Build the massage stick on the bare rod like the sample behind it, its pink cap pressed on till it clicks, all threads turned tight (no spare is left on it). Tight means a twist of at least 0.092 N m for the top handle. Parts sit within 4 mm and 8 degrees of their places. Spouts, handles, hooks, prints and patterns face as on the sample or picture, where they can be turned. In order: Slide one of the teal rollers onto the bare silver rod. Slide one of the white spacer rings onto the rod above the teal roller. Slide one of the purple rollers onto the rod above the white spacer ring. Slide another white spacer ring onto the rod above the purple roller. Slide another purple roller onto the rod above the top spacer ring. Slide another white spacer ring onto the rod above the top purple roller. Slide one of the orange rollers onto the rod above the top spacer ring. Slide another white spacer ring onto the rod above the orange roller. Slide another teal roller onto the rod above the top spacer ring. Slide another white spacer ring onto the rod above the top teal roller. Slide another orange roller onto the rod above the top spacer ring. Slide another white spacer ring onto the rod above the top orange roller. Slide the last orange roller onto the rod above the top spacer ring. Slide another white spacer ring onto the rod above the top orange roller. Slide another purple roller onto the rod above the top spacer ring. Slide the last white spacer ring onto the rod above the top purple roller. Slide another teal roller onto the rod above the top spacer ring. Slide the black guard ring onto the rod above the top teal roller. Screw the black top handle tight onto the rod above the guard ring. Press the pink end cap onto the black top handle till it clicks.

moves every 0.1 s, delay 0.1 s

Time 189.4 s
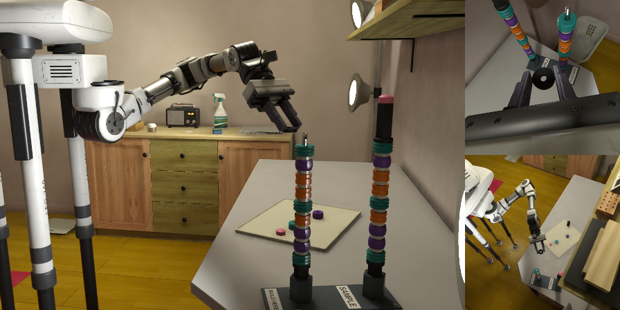C512 R532536491541567438416500446035e468511608

R498488462500507500500
R503495472500503500500
R505499482
R505501490
R503501494
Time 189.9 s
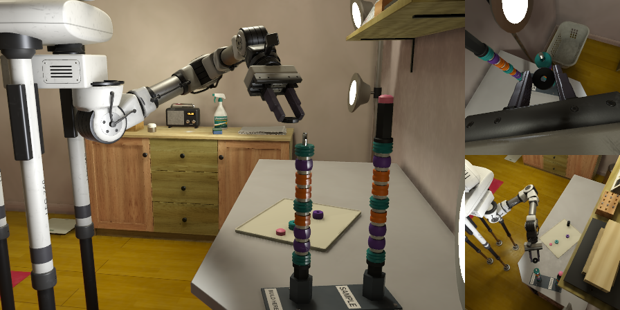C512 R530530473531567433409500458035e479509596

R501501497
hold
R500500500
hold
R501500499
R503500495
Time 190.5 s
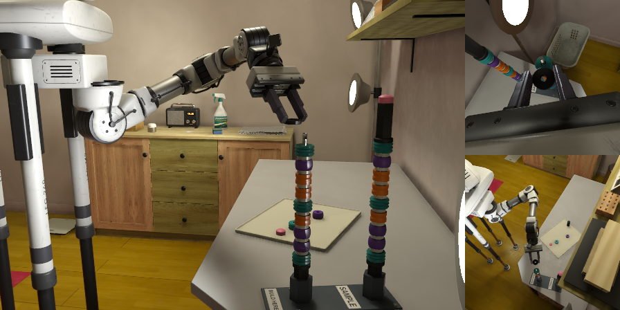C512 R531530472531567433409500458035e480508594

R505501490
R508502483
R510502478
R509503480
R506505487
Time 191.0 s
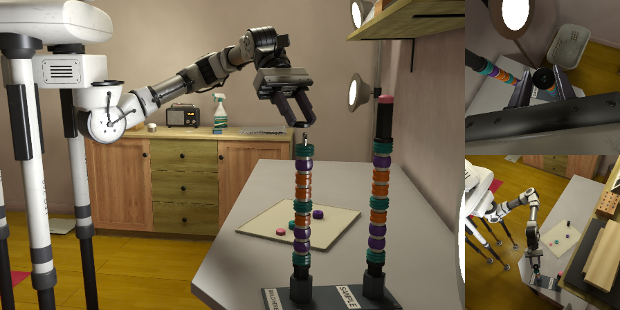C512 R535531463531567433409500458035e484508588

R503506494
R501507499
R500510500
R500511500
R500510500
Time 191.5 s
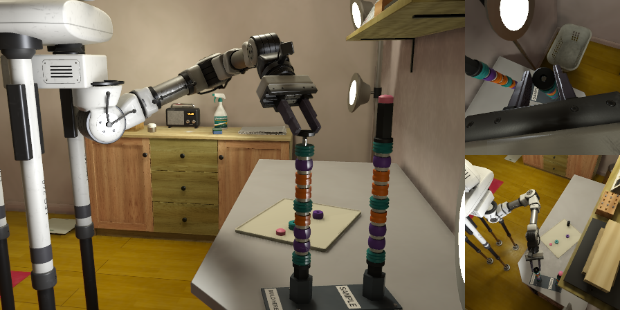C512 R536536461531567433409500458035e486509585

R500509500
R500507501
R500505501500500500517
hold
hold
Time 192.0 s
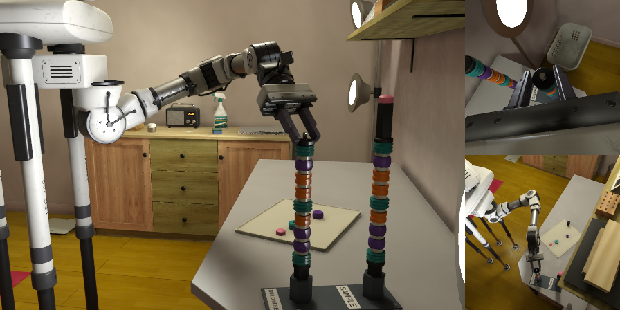C512 R536539461531567433409500458035e486510586

hold
hold
hold
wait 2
R497499505
R494498513
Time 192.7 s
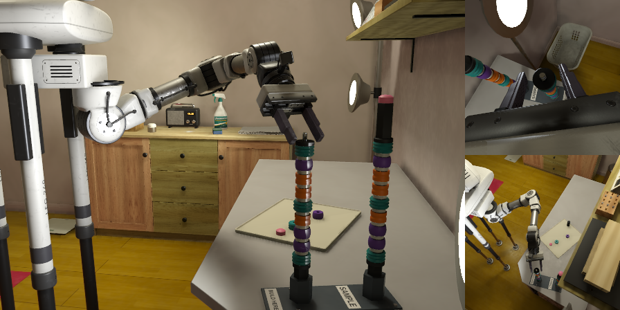C512 R536539461531567433409500458052e486510586

R489496525
R486494535500499500488
R489495540500496501500
R495498539500492503500
R502501536501482505500e479494519
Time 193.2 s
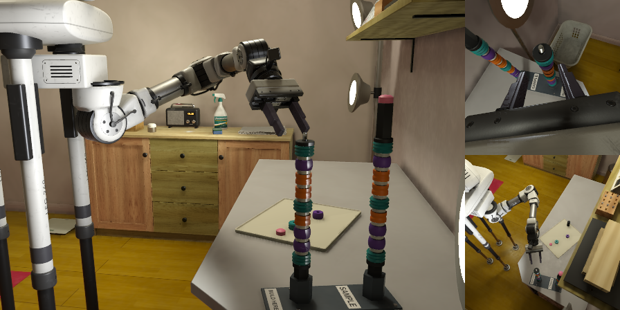C512 R531537476533567434410500455043e478510598

R507503534502473507500e487497512
R510505537502468508500e490496508
R512505541501467509500e491495506
R512505543501467509500e493497505
R511506543502468508500e498502502
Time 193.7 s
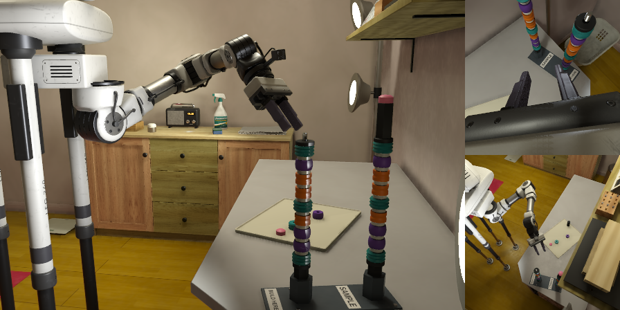C512 R535538496551574455442491419040e469508605

R511506543502467508500e499499500
R510506544502467509500e502501499
R509506544502467509500e502497497
R508508543502467509500e504500497
R508509543502467508500e507503495
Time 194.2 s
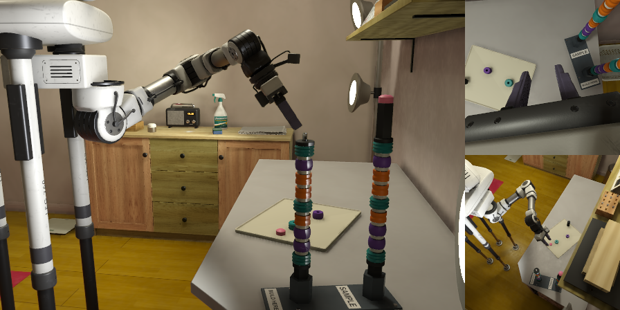C512 R541542522554584495507489401040e469509606

R508511543502468508500e505500495
R507513543502468509500e503494494
R506513542502468509500e503494495
R506515542500473508500
R508519544497479507500
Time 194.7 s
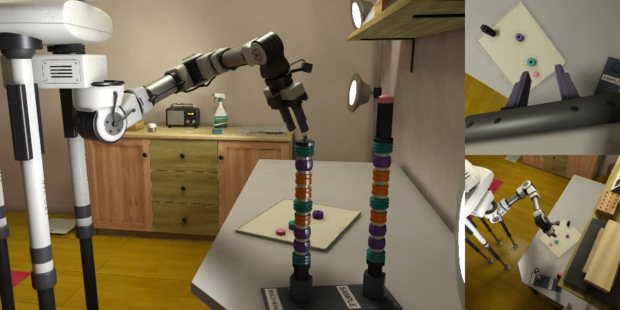C512 R545547544536590522559496419040e471508604

R510524549495484506500e489509514
R511528552493487505500
R511533552491489505500
R511536551491489505500
R511537550492489505500
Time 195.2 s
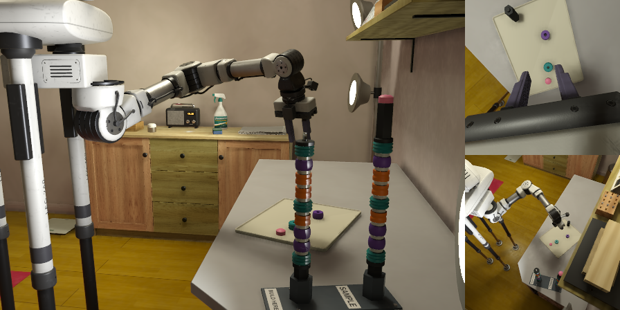C512 R550561570518596521581498441040e466515611

R511537550492489505500
R512538549492490504500
R511538548492489504500
R510537545492488505500
R509535540492489505500
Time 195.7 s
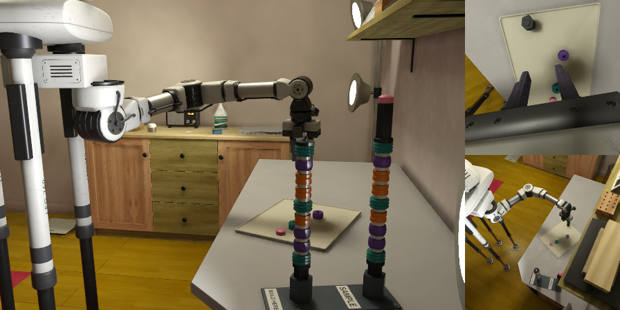C512 R556582597505600507592498460040e465529615

R507534529495493503500
R505532518
R503524509
R502517503
R501511500
